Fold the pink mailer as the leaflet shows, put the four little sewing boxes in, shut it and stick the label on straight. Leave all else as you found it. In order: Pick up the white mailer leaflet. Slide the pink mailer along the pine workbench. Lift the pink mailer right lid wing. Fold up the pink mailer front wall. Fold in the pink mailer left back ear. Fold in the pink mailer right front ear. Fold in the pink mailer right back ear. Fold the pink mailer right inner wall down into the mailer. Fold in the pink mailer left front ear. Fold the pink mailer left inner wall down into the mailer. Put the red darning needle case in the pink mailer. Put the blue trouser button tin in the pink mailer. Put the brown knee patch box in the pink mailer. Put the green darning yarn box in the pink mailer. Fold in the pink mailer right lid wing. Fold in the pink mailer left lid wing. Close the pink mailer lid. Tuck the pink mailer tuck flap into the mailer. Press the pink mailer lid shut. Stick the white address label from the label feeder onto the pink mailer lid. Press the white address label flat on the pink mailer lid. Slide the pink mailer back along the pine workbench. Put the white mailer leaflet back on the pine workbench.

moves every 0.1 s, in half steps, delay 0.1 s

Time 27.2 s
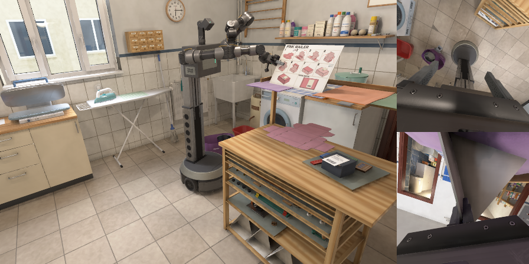C523 R654562678542518411574550545023e559539725 L574562794500600500436500423110e616477842

R498500501504502502540
R499500503501500502530
R499500503500500500500
hold
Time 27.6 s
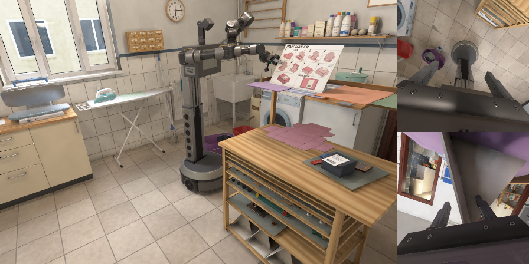C523 R654562678542519411574550545060e560539725 L574562794500600500436500423110e616477842

hold
R498498504500498500500
R489494525500484500500e479482457
R476488549500470500500e460472421
